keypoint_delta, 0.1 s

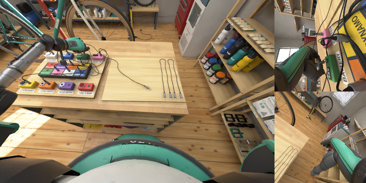R 327 43 436, 0 100 0, 5 0 100, 96, tips 15 -12 123, 21 106 124, 4 106 125, -13 107 122, -28 104 102. L -382 410 585, -18 75 63, -93 7 -36, 1, tips 18 -34 106, 19 -56 108, 6 -45 63, -10 -43 56, -22 -42 51. Base. Head 3 53. Camera 474, 0 86 51, 100 1 0

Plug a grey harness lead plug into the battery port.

R500500500 L500498497504503498496504494t500495497i501504498m500500500r500500500l500500500 B500500500
